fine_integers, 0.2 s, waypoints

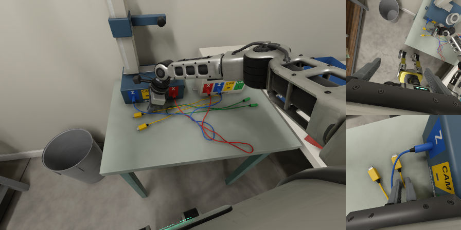R 538 -55 25, 6 37 -93, 99 -14 0, 11. L 357 189 607, 0 0 -100, 0 -100 0, 110. Base. Head -18 52. Camera 112 -23 518, 59 -19 -79, -31 -95 0
53758,-5509,2539,-21594,-18759,-4241,1146,35689,18946,60666,31401,31,14,11000,0,0,0,-3135,9068

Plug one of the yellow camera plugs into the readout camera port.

53726,-5288,1739,-21591,-18753,-4230,1146,35676,18914,60674,31404,29,12,11000,-19,5,-4,-3106,9045
